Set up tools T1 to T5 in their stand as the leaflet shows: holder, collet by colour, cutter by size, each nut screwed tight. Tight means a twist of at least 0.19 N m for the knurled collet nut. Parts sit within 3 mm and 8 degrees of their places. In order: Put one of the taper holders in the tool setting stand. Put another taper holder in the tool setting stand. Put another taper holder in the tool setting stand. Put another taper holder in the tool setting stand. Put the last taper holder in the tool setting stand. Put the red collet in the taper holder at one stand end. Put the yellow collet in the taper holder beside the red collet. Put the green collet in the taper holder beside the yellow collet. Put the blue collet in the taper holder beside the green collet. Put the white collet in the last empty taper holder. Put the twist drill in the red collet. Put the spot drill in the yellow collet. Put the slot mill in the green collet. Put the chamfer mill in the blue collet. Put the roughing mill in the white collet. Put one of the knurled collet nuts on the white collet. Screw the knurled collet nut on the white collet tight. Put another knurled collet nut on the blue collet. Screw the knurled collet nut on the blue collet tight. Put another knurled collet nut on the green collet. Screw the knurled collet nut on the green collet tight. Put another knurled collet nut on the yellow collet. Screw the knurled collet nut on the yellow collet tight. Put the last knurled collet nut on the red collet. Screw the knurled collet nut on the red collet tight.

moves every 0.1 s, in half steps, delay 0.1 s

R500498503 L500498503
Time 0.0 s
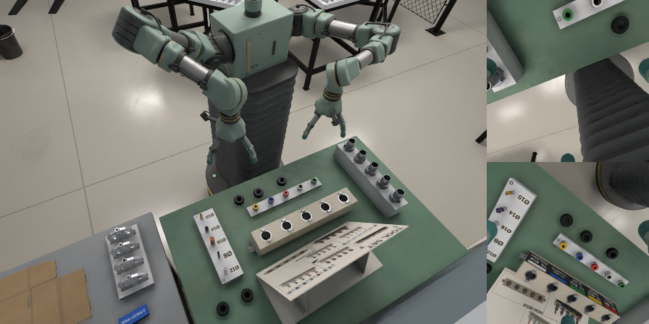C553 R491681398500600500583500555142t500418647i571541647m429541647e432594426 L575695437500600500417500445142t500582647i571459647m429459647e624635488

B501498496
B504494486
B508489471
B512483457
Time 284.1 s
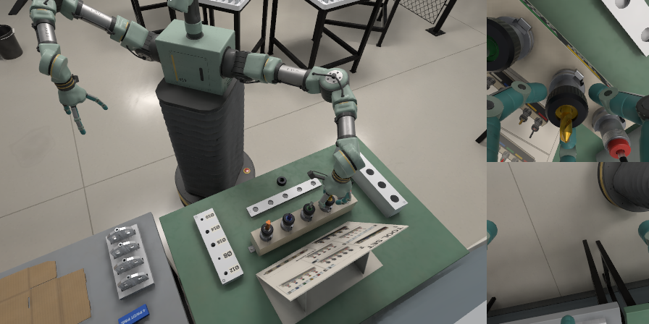C553 R344701457500600500595500468142t500418647i571541647m429541647e329614520 L580727378500600500482500598048t500532646i528484647m472484647e578653447

L499496501t500496500i496502500m504502500
L499496501500504500500t500495500i495503500
L499496501500524500500m504502500
L499496501500550500500t500495500i495503500m504503500
L500496503500582500500t500495500i495503500m504503500e499504499
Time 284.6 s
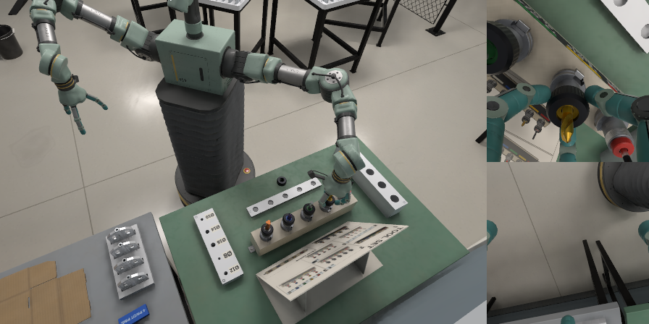C553 R344701457500600500595500468142t500418647i571541647m429541647e329614520 L579727378500600500494500600038t500527647i523486647m476486647e578653447

L500496503500604500500t500499500i498501499m501500500
L500496503500618500500t500495498i493505497m507503497
L500496503500624500500t500491496i488508494m513506494
L500496503500626500500m511505495
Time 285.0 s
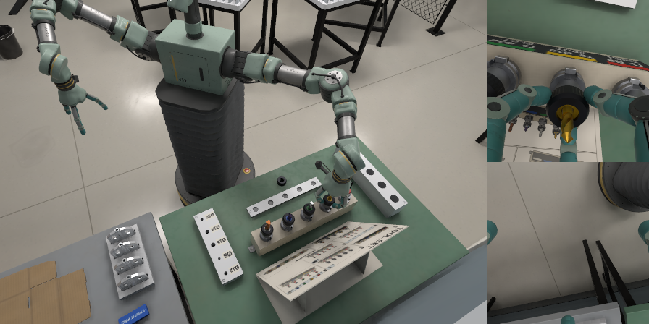C553 R344701457500600500595500468142t500418647i571541647m429541647e329614520 L580727378500600500557500582036t500526647i522486647m477488646e578653447

L499496504500626500500i489508495
L499494504500626500500
L499494504500626500500m511505496e497500494
L499494504500626500500
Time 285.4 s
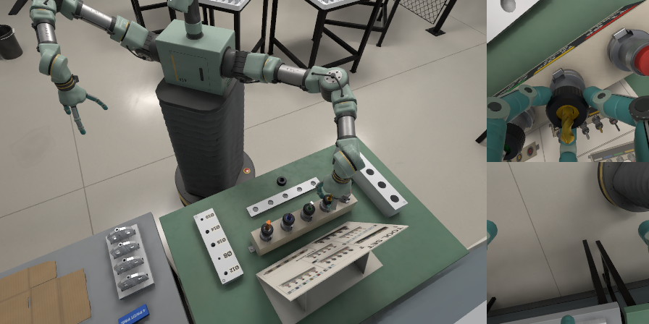C553 R344701457500600500595500468142t500418647i571541647m429541647e329614520 L580727378500600500598500520035t500525646i522487647m477487646e578652447

L499496504500624500500i489509495
L499494504500624500500i488509494m512505495
L499494504500626500500t500491497
L500494503500626500500i488509494m513505495
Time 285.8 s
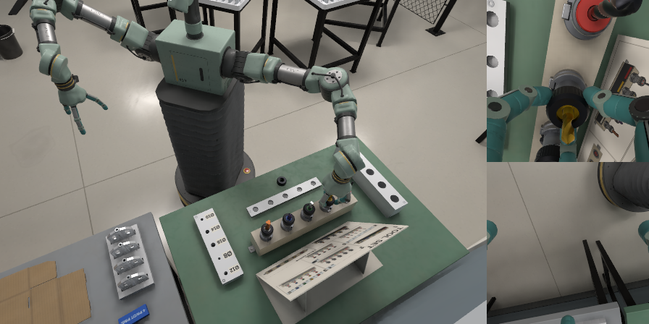C553 R344701457500600500595500468142t500418647i571541647m429541647e329614520 L580727378500600500585500448035t500525646i522487647m477488646e577652447

L500494503500626500500e497500497
L499494504500626500500t500490496i488510494
L499494504499624501500m514506495
L499494504500616500500m514506494
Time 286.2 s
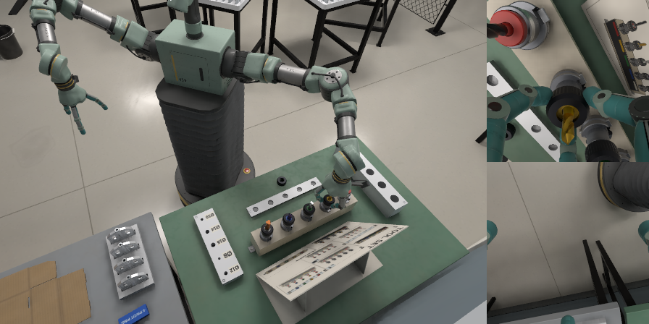C553 R344701457500600500595500468142t500418647i571541647m429541647e329614520 L580727378500600500526500403035t500525646i522487647m478487646e577652447

L500494503500606500500
L500494503499594499500t500489496i486510493m515507494
L500494503500582500500
L499494504500570500500i486511493
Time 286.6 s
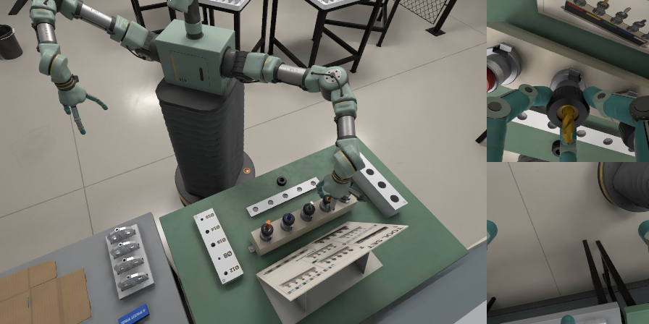C553 R344701457500600500595500468142t500418647i571541647m429541647e329614520 L580727378500600500467500406035t500525646i522487647m478488646e577651447

L500494503500556500500e497504494
L500494503500536500500
hold
L499494504499506499500
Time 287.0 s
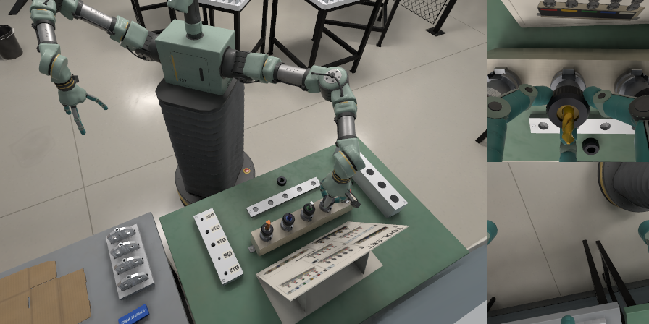C553 R344701457500600500595500468142t500418647i571541647m429541647e329614520 L580727378500600500444500417035t500526646i522488647m478488646e577652447

hold
hold
hold
L500494503500526500500t500486494i483512491m517507492
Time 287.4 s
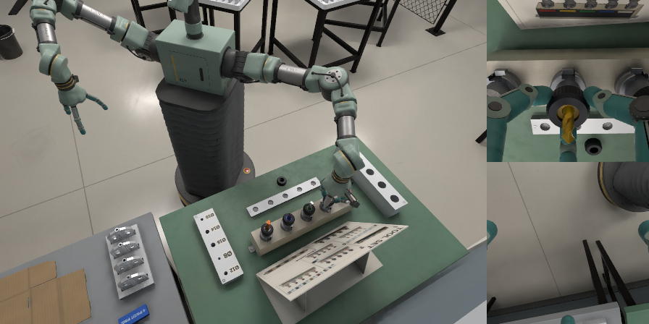C553 R344701457500600500595500468142t500418647i571541647m429541647e329614520 L580727378500600500443500418035t500526646i522488647m478488646e578652447

L500494503500554500500t500484493i481513490m520509491
L500494503500570500500m520509490
L499494504500566500500i483515490m522507490
L499494504500544500500
